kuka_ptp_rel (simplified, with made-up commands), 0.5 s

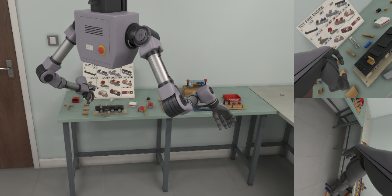R joints -26 41 110 0 -66 6, 321 -551 192, -23 -61 -76, 95 2 -30, 96, tips 15 -12 123, 26 105 124, 5 106 125, -16 106 122, -40 102 103. L joints -40 25 102 -16 -36 64, 243 444 75, 1 -1 -100, -85 -53 0, 15, tips 16 -25 108, 23 -68 109, 5 -44 74, -11 -40 66, -27 -38 60. Torso joints 646. Base. Camera -1027 -1048 934, 73 56 -39, 61 -79 2

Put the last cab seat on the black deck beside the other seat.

L: PTP_REL {A1 4.96, A2 -1.01, A3 -1.98, A4 -1.66, A5 -25.60, A6 30.25}
L: GRIP(15.6)
